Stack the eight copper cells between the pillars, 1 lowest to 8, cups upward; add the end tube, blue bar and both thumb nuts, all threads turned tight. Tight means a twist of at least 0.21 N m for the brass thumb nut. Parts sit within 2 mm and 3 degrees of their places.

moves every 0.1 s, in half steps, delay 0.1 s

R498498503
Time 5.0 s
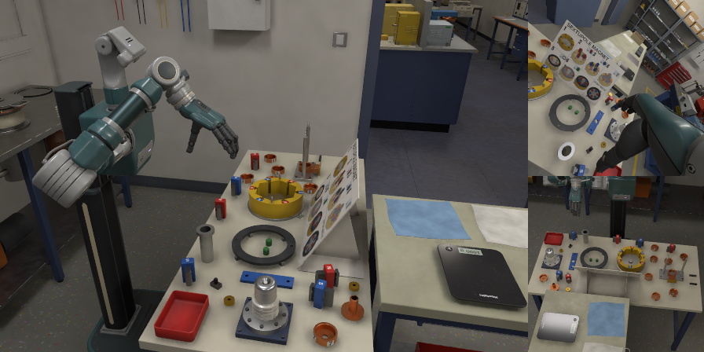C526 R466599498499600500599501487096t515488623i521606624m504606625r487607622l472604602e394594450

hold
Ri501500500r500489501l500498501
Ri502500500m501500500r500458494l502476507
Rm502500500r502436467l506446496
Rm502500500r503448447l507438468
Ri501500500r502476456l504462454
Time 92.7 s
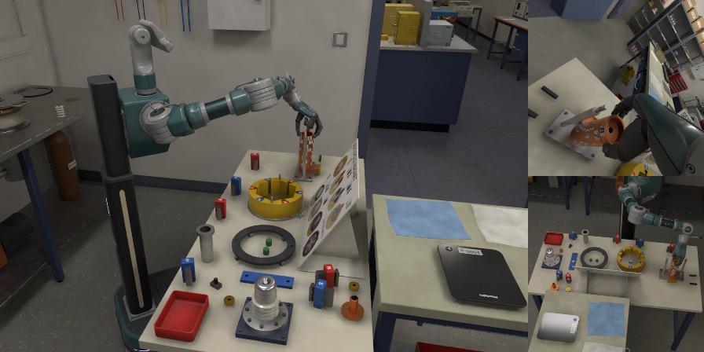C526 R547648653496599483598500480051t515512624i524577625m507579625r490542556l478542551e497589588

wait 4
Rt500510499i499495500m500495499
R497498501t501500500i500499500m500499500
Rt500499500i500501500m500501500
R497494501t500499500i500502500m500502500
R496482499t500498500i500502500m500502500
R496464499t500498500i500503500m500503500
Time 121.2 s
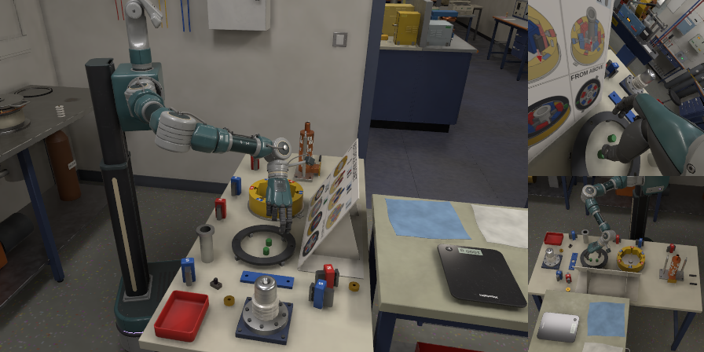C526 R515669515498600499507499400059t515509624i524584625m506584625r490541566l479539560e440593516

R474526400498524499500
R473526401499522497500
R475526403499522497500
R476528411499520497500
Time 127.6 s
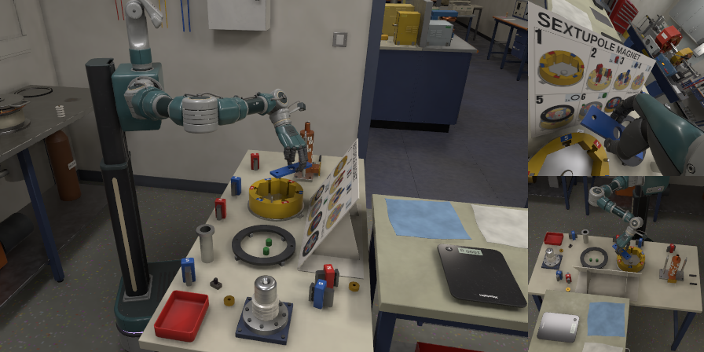C526 R528641569500600499558500419035t515520624i524570626m507570625r490542556l478542551e456585528

R522462602501474498500e541476553
R521464604500472500500
R521468604500472500500
R519472606502472501500
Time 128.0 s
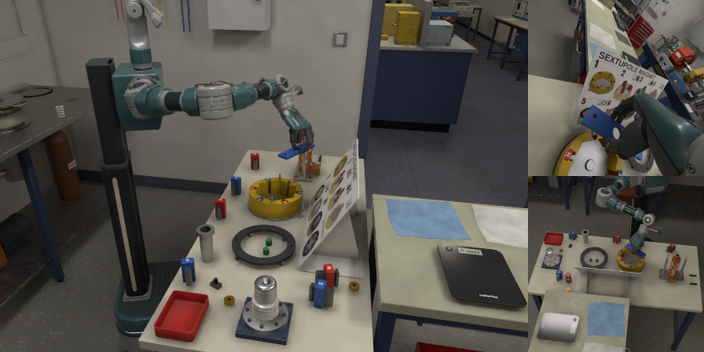C526 R534634591500600499573499432035t516520624i524570626m507570625r490543555l478542551e465579540

R519474606502472501500e535486565
R518478607500472500500e533486569
R517482609501474498500e530490569
R517486609501474498500e527496570
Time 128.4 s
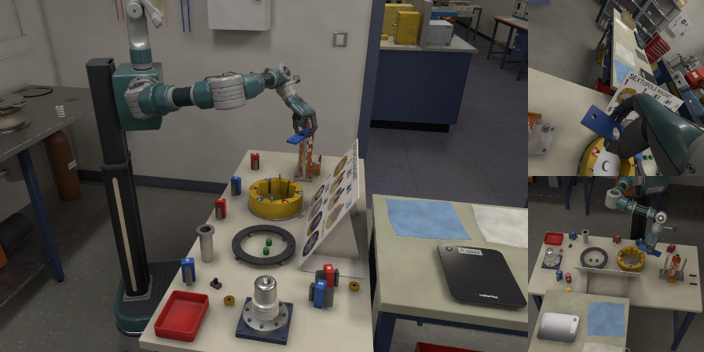C526 R539629613500600499585500448034t516520624i524570626m507570625r490543555l478542551e473576554

R517490609500472500500t500520495m499490497e525498576
R517494609500472500500e523504579
R517496609501474498500e521506582
R514500607501474498500e516510579
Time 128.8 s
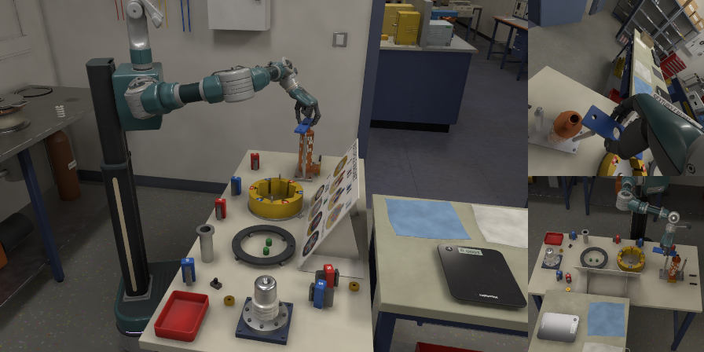C526 R544627637500600499594500466034t515520624i524570626m506570625r490543555l478542551e479576570

R513502597500476500500e511508576
R509506572500482500500
R504506544501490498500
R499504519
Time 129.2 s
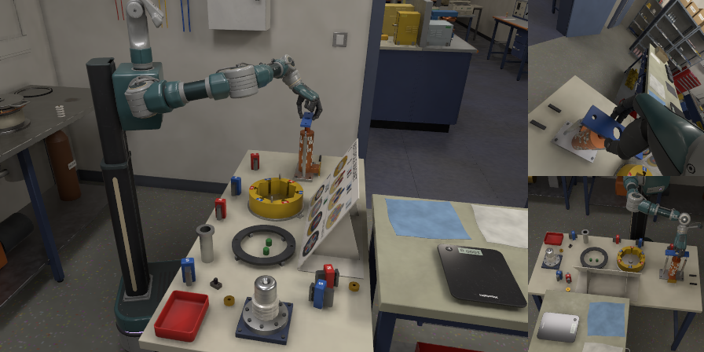C526 R547628655500600499598500481034t515520624i524570626m506570625r490543555l478542551e482577586

hold
hold
hold
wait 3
R499502502
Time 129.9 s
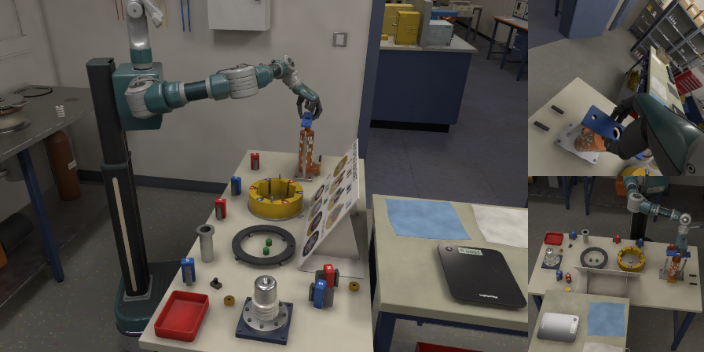C526 R547629656500600500598499481034t515520624i524570626m506570625r490543555l478542551e482578587

R500506500497502501500
R499510502
R499512502
R497514501
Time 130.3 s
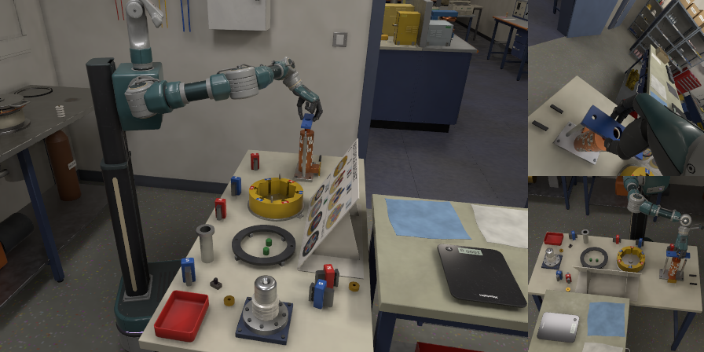C526 R547631656500600499598500481034t515520624i524570626m506570625r490543555l478542551e482578588

R497512501
R496508502
hold
hold
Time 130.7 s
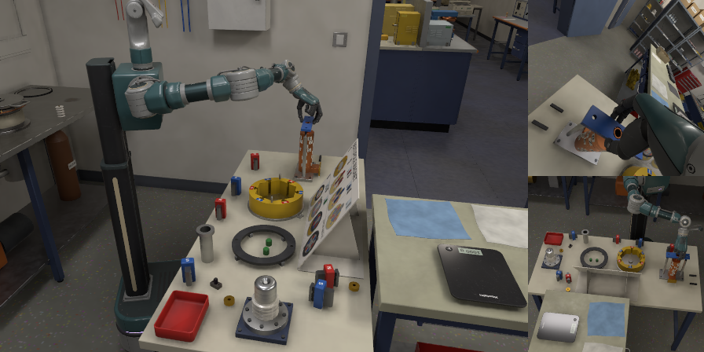C526 R547633656500600499598500481034t515520624i524570626m506570625r490543555l478542551e482580588

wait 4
R497498501
R497500501500502500500
R497502501
R496504502
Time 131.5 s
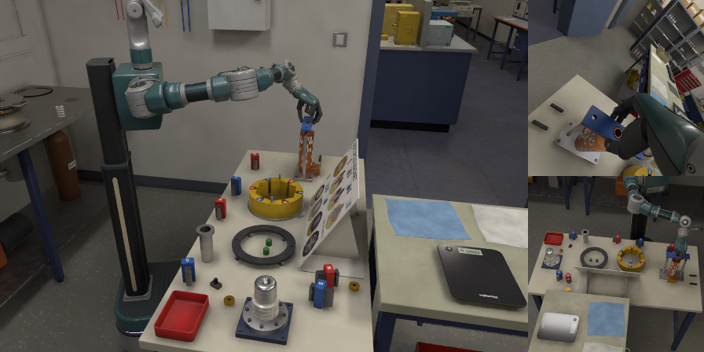C526 R547633656500600499598500480034t515520624i524570626m506570625r490543555l478542551e482580588

R497506501
R497508501
R497510501
R496510502
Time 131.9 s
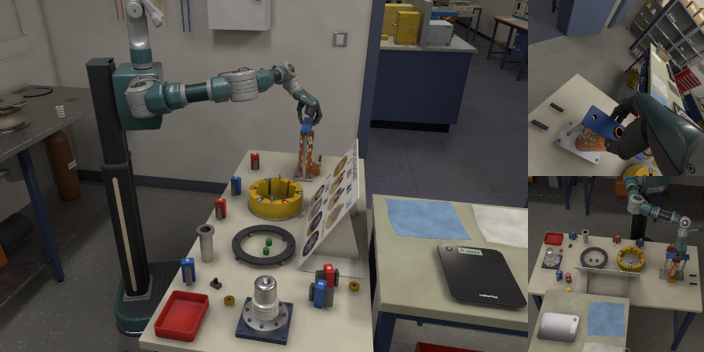C526 R547635656500600499598500480034t515520624i524570626m506570625r490543555l478542551e482581588

R496510502
R498510503
R499510502
R497510501
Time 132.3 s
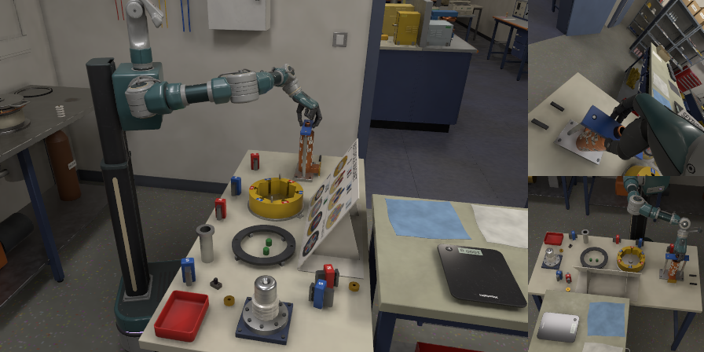C526 R547637656500600499598500480034t515520624i524570626m506570626r490543555l478542551e483582588

R497510501
R496510502
R496508502
R496506502
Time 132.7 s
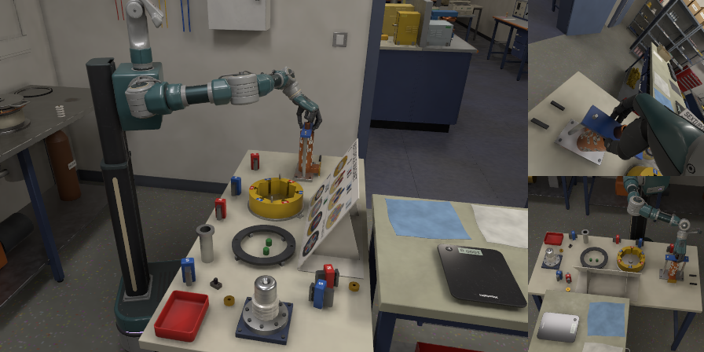C526 R547640656500600499598500480034t515520624i524570626m506570626r490543555l478542551e483584588

hold
R497500501
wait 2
Rt501510498i500495499m500495498
Rt500501500i500500501m500499500
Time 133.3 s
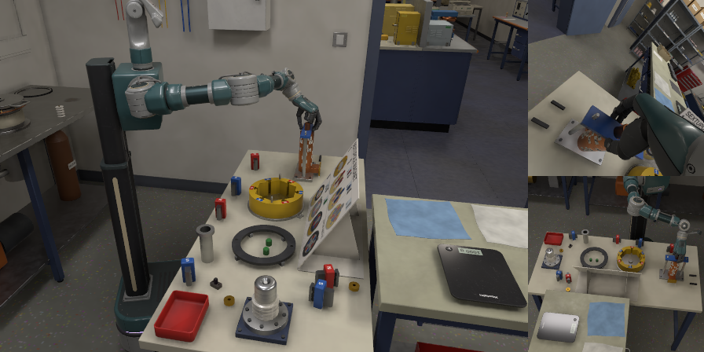C526 R547641656500600499598500480035t515520624i524570626m506570625r490543555l478542551e483584588

R497498501t500499500i500501500m500501500
R497494501t500499500i500502500m500502500
R496482502t500499500i500502499m500502500
R497468501t500498500i500503500m500503500
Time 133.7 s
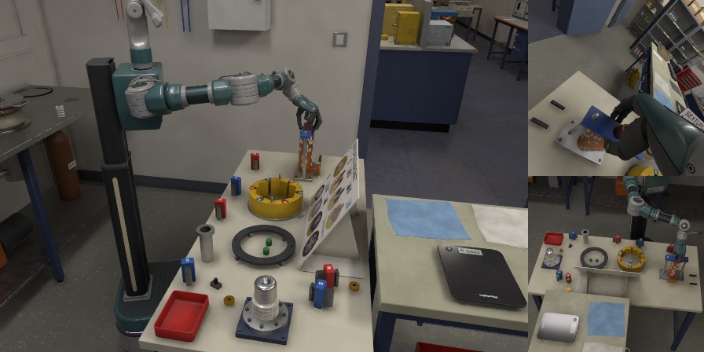C526 R547640655500600499598500480039t515518624i524572626m506572626r490543555l478542551e483584588

R496466485498498499500t500493500i500509500m500508500r500499504l500498503e496478485
R491474464498496499500t500495500i500508500l500499503
R487482435500494500500t500497500r500498507l500499503
R484486411499492502500i500501500r500499504l501499505
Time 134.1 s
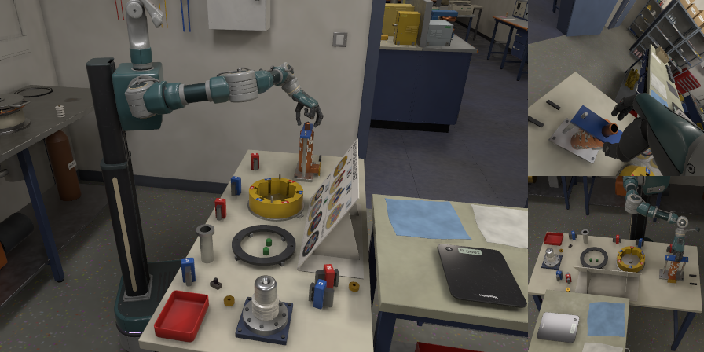C526 R546634650500600498598499482052t515513624i524580626m506580626r490542559l478541553e482580584

R483490398497490501500r500500502e479492400
R483496401497488501500r500500502e474492407
R486508418494488501500r500500502l501499503
R490522430493488503500l500500501
